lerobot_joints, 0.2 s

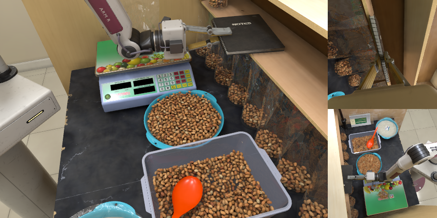R joints -58 54 107 25 -73 82, 507 571 212, 83 56 0, 0 0 100, 12. Camera 721 -41 548, -43 57 -70, 84 54 -7
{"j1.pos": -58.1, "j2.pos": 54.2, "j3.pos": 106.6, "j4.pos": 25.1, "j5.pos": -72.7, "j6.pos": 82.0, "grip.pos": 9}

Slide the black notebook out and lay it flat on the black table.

{"j1.pos": -58.0, "j2.pos": 53.7, "j3.pos": 107.7, "j4.pos": 24.6, "j5.pos": -73.2, "j6.pos": 82.4, "grip.pos": 0}
